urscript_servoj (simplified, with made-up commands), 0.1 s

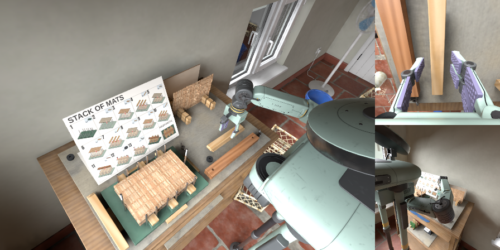R joints 99 104 -68 133 -65 96 -51, 506 -156 95, 1 0 -100, 100 -2 1, 50. Torso joints 619. Base. Camera 191 493 891, 43 -49 -76, -66 -75 11
servoj([1.7315, 1.8096, -1.1803, 2.3128, -1.1344, 1.6799, -0.8927])
rq_move(149)
set_torso([0.619])
set_base([0.000, 0.000, 0.0000])

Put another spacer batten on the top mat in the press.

servoj([1.7283, 1.8023, -1.1986, 2.3263, -1.1506, 1.6681, -0.8804])
set_base([0.000, 0.000, -0.0002])
